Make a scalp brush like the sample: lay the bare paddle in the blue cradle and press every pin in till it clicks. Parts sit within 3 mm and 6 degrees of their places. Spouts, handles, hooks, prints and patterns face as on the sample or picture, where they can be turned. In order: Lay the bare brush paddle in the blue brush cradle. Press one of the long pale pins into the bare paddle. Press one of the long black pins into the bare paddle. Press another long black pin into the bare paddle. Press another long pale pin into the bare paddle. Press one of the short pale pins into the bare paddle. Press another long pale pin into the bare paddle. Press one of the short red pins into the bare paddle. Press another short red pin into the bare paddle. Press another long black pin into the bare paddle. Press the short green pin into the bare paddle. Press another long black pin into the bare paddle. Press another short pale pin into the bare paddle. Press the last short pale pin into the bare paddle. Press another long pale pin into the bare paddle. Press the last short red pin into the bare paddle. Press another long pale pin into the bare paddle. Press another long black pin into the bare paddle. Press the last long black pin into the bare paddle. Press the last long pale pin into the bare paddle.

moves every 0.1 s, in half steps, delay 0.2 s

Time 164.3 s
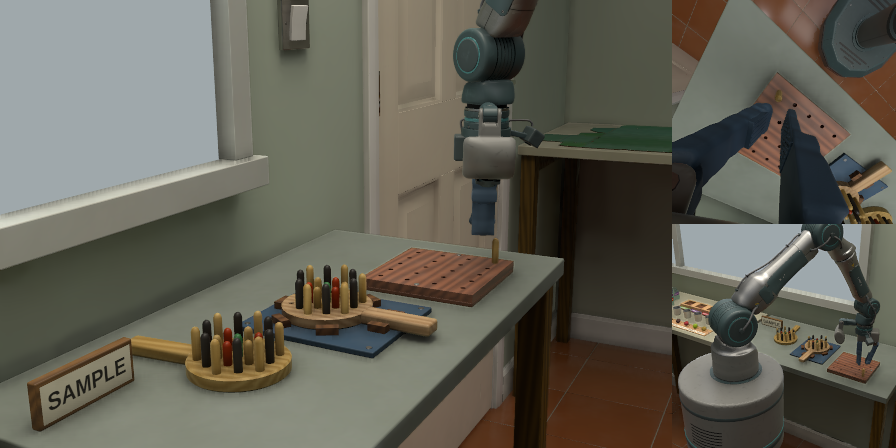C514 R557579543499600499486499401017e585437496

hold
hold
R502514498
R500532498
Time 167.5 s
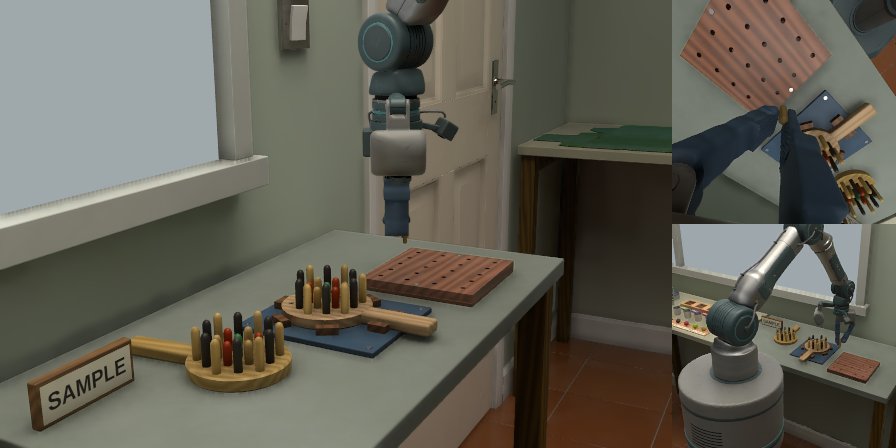C514 R513572518500600499497499400009e565437478

R397498434500492500500
R400498436498492500500
R405498439500492502500
R421500450500492502500
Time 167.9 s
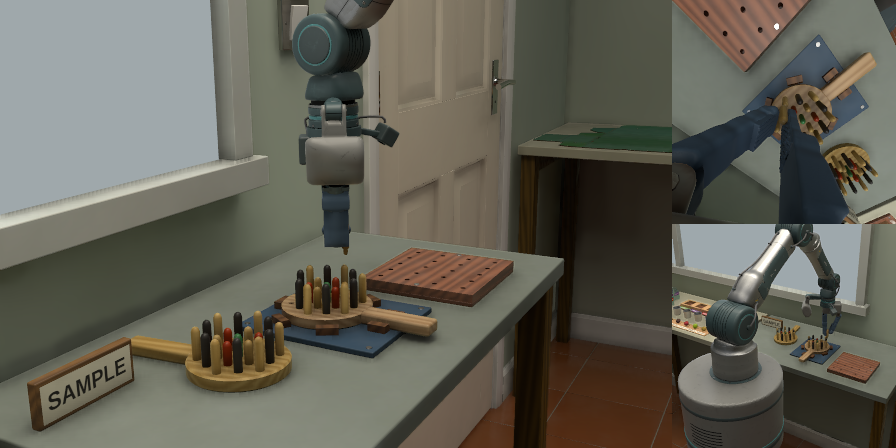C514 R495572507501600500502500400009e554442470

R445508464
R471522480
R491540491
R500548498
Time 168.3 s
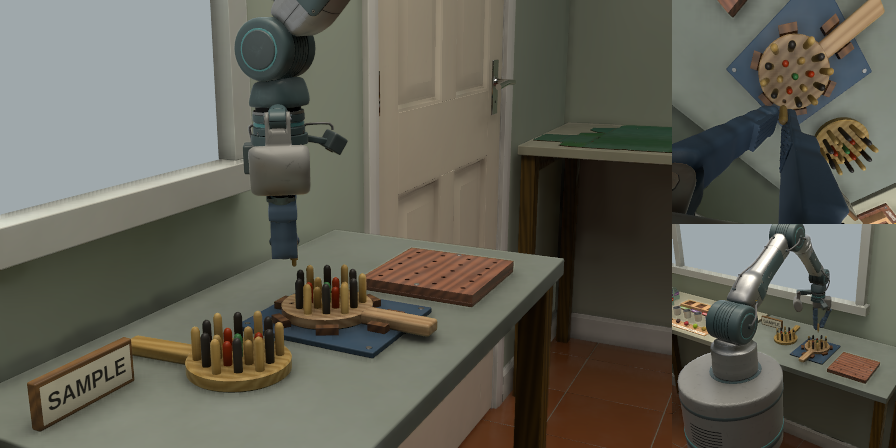C514 R482574499501600500506500400009e548448465

R504546500
R504532500
hold
hold
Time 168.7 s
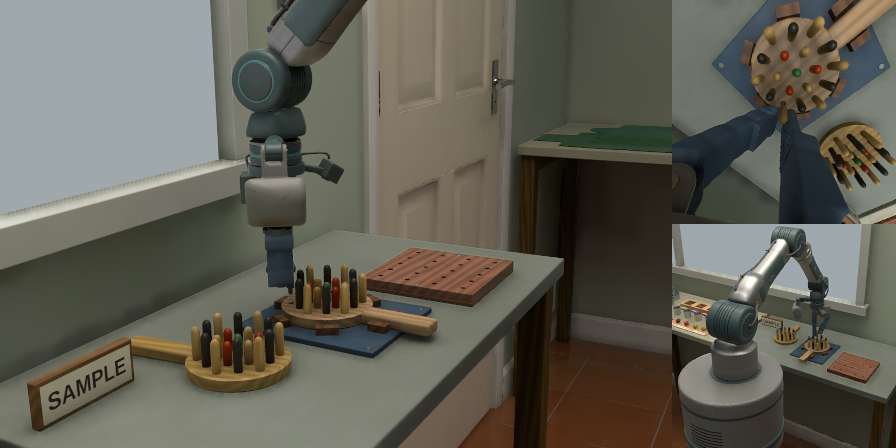C514 R482583499500600499506499400009e545454467

hold
hold
R500502500
R500506500
R502510498
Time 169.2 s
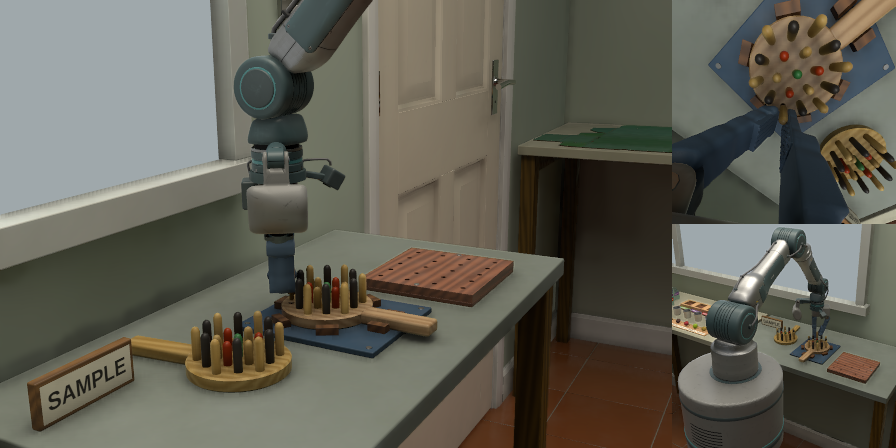C514 R482583499500600500506500400009e545454467

R502510498
R502510498
R502512498
R502514498
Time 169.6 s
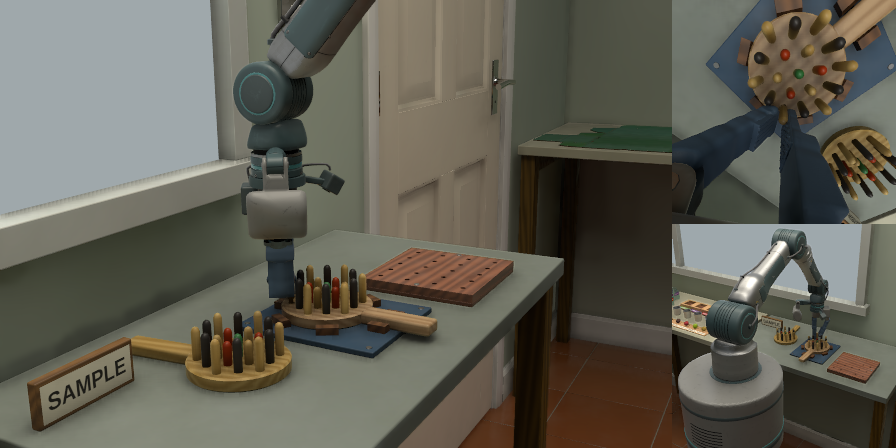C514 R482585499500600500506500400009e544456467

R502516498
R502512498
hold
hold
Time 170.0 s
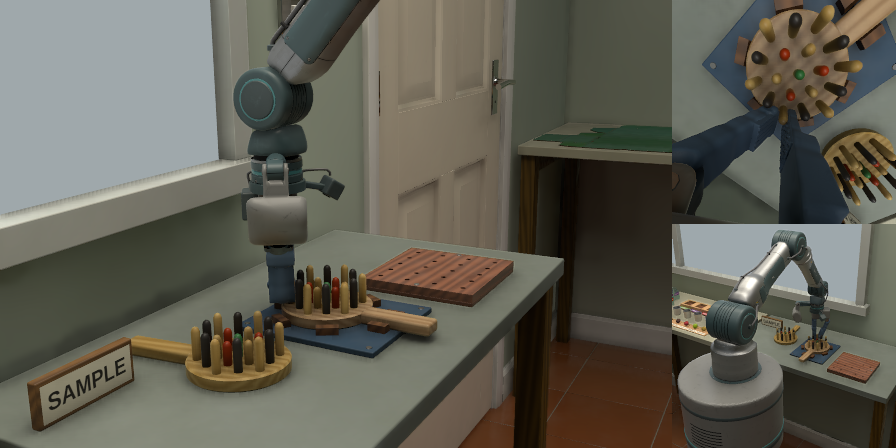C514 R482587499500600500506500400009e544457467

R502504498
R502500496498498502510
R502498496498498502508
hold
hold
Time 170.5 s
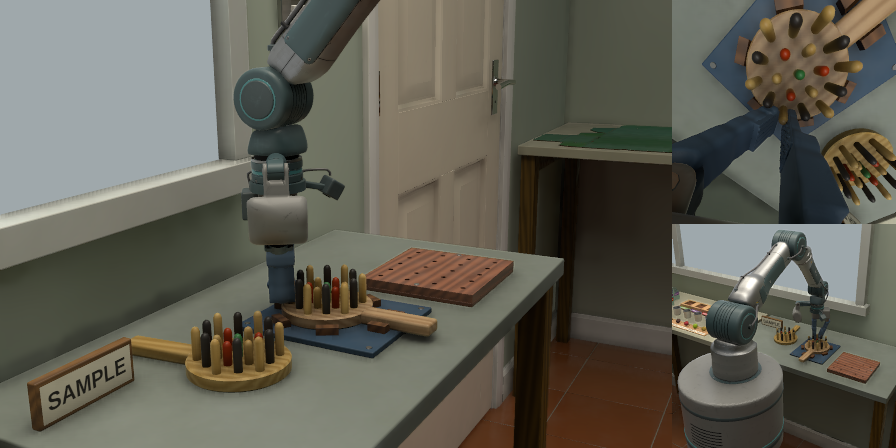C514 R482587499500600499506499400017e544457467

R502492498
R502474498
R500452496
R500426498
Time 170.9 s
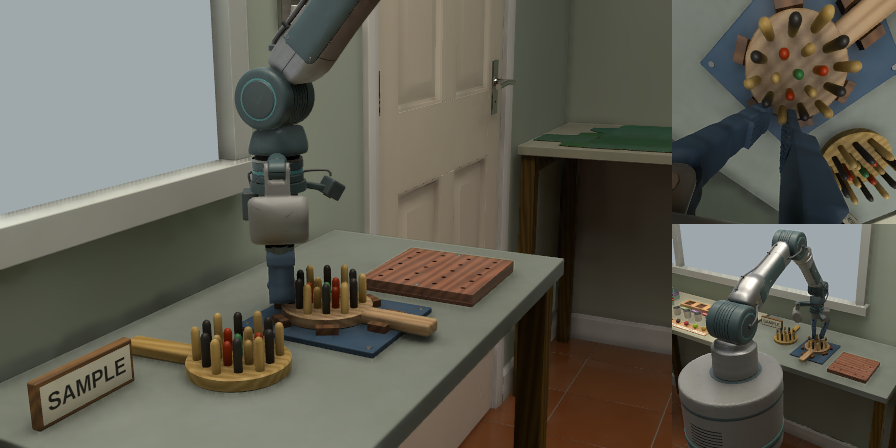C514 R482585498500600499506499400017e545456467

R502416502502500500523
R504420522
R509438543
R510460553
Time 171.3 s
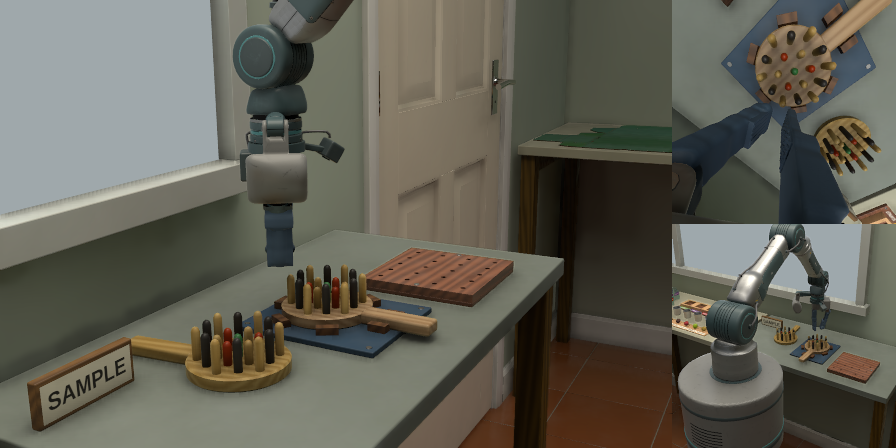C514 R482571500499600500507500400033e549446465

R509478547
R506490528
hold
hold
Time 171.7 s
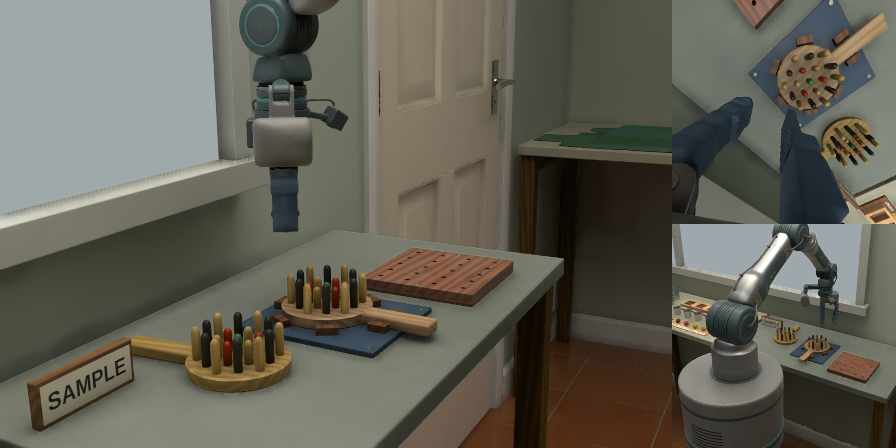C514 R484565509500600499506499400040e552446469

hold
hold
hold
hold
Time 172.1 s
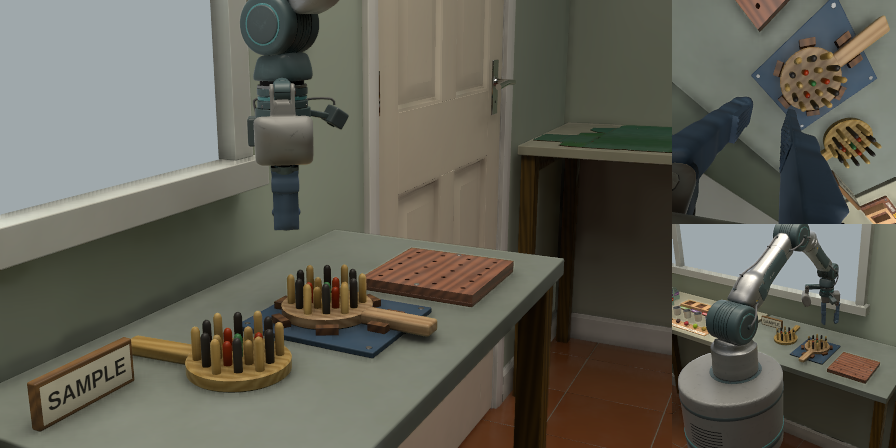C514 R484565509500600500506500400040e552446469

hold
hold
hold
hold
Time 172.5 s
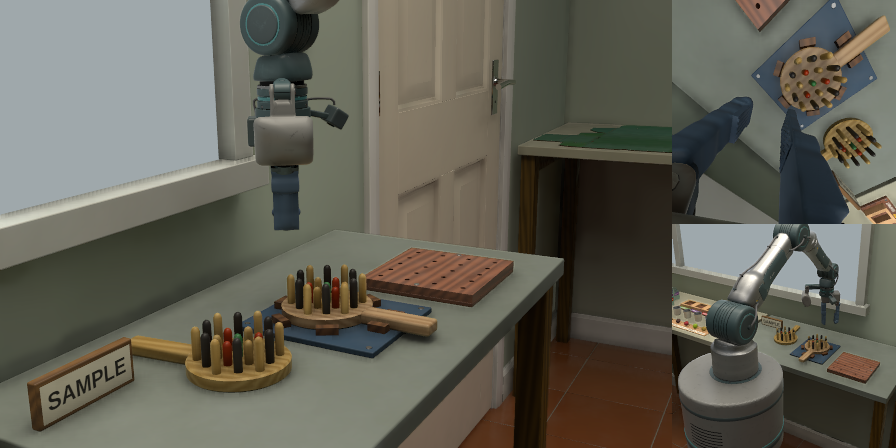C514 R484565509500600500506500400040e552446469

hold
hold
hold
hold
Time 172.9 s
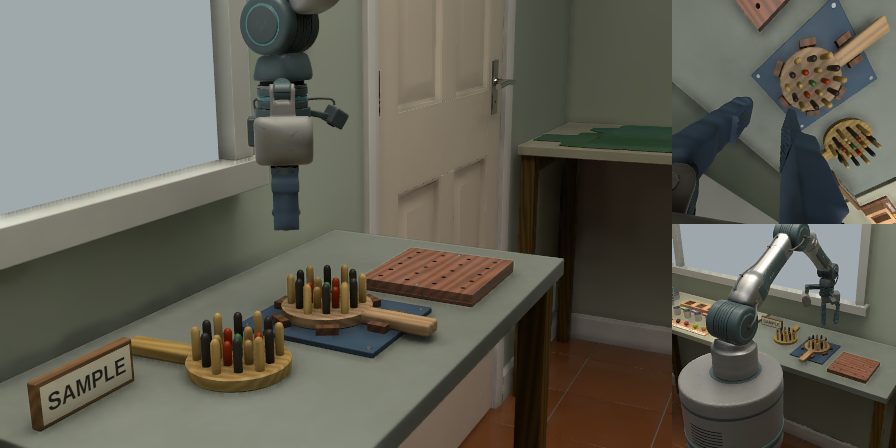C514 R484565509500600500506500400040e552446469

done
